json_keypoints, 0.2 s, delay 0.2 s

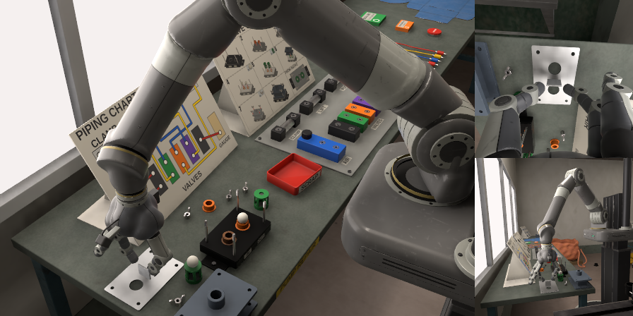R 548 228 834, 0 0 -100, 100 -9 0, 35, tips 0 -30 176, 30 101 175, 0 28 178, -30 100 175. Camera 7 796 1671, 39 -70 -60, -88 -48 0
{"arm": {"points": [548.1, 227.5, 954.3, 521.0, 230.0, 834.3, 575.4, 225.2, 834.3], "thumb": [0.0, -29.6, 176.2], "index": [30.3, 100.7, 174.8], "middle": [0.0, 28.4, 178.4], "ring": [-30.3, 99.7, 174.7]}}

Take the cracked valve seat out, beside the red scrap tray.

{"arm": {"points": [534.0, 207.9, 1028.7, 505.3, 210.4, 908.7, 562.7, 205.3, 908.7], "thumb": [0.0, -32.3, 176.2], "index": [30.3, 118.7, 162.8], "middle": [0.0, 29.4, 178.4], "ring": [-30.3, 118.4, 162.9]}}
